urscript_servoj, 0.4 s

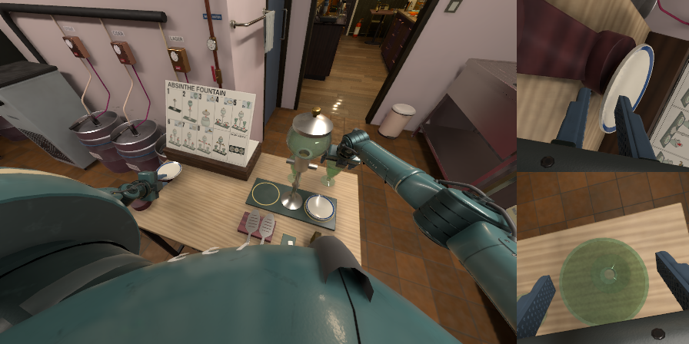R joints 67 5 -76 35 -128 55 35, 692 -103 118, 44 1 -90, 2 -100 0, 102. L joints -10 75 -37 81 -49 -17 48, 404 588 44, 77 22 -60, 58 16 80, 26. Torso joints 496. Base. Head 20 49. Camera 102 27 641, 62 23 -75, 35 -94 0
servoj([1.1673, 0.0810, -1.3178, 0.6103, -2.2385, 0.9685, 0.6043]) # right
rq_move(19) # right
servoj([-0.1832, 1.3032, -0.6444, 1.4158, -0.8541, -0.2911, 0.8297]) # left
rq_move(195) # left
set_torso([0.496])
set_base([0.000, 0.000, 0.0000])
set_head([0.3559, 0.8504])

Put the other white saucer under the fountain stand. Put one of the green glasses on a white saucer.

rq_move(83) # right
rq_move(252) # left
